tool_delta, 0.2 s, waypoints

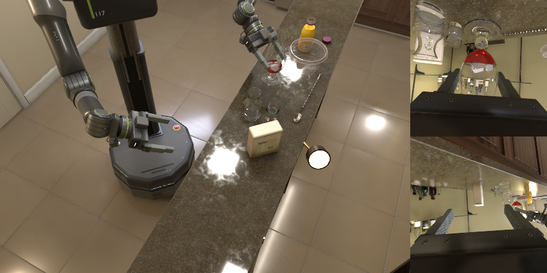R -136 877 659, 87 47 15, -17 0 98, 105. L 234 876 987, 53 47 -71, 81 -1 59, 73. Camera 2038, -2 80 60, 100 2 0

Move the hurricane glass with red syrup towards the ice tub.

R500500500 L530513504504500502496
